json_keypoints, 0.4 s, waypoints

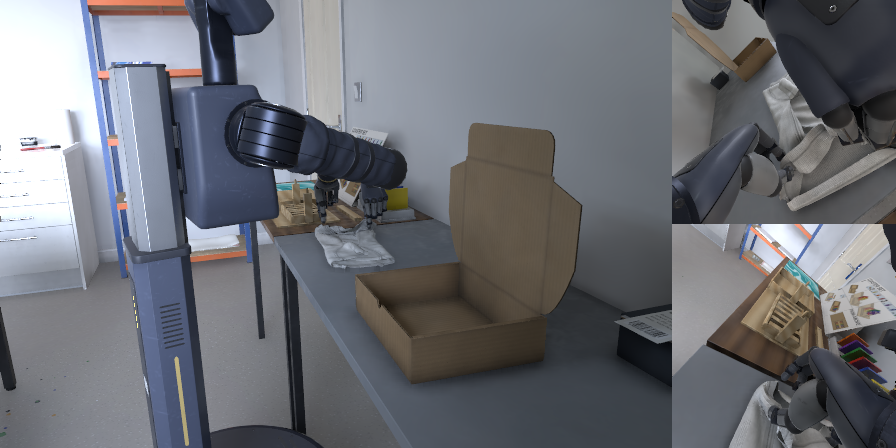R 411 288 60, 0 1 -100, 35 94 0, 25, tips 15 19 124, 15 75 126, 6 44 74, -10 40 66, -22 39 59. L 533 218 33, 0 1 -100, 34 94 1, 0, tips 16 -41 123, 16 -55 124, 7 -44 66, -10 -41 58, -21 -40 53. Base. Camera -265 -1088 433, 45 86 -25, 88 -47 -4
{"right": {"points": [411.2, 287.2, 179.7, 402.9, 266.7, 59.6, 418.9, 309.2, 59.8], "thumb": [14.8, 18.8, 124.4], "index": [15.3, 75.0, 125.7], "middle": [6.2, 43.5, 74.3], "ring": [-9.8, 40.1, 65.7], "little": [-21.6, 39.4, 59.4]}, "left": {"points": [532.7, 216.9, 152.7, 536.0, 227.0, 32.7, 529.2, 208.2, 32.6], "thumb": [15.8, -41.0, 122.6], "index": [16.4, -54.7, 124.0], "middle": [6.7, -43.7, 65.7], "ring": [-9.6, -41.3, 58.1], "little": [-21.2, -40.3, 52.9]}, "base": [0.0, 0.0, 0.000]}

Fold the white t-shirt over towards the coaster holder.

{"right": {"points": [411.2, 287.3, 179.7, 402.9, 266.6, 59.6, 418.9, 309.3, 59.8], "thumb": [15.0, 19.4, 124.4], "index": [15.3, 75.1, 125.7], "middle": [5.8, 43.7, 73.6], "ring": [-9.8, 40.2, 65.3], "little": [-21.4, 39.0, 59.8]}, "left": {"points": [532.2, 218.0, 154.1, 535.6, 228.2, 34.1, 528.6, 209.0, 34.0], "thumb": [17.8, -61.8, 113.7], "index": [20.4, -34.0, 114.2], "middle": [6.8, -44.8, 62.8], "ring": [-10.2, -42.5, 56.0], "little": [-21.1, -40.9, 51.2]}}
